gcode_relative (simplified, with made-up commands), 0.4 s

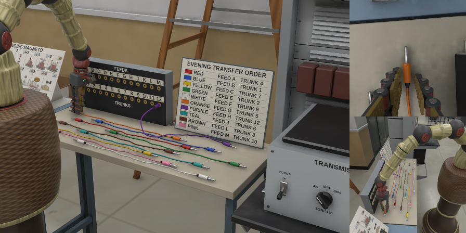R 631 394 28, -6 13 -99, 99 13 -4, 22. Base. Camera -649 -1320 803, 70 61 -36, 65 -76 -1

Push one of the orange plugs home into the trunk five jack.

G91 G1 X0.1 Y0.5 Z-3.5
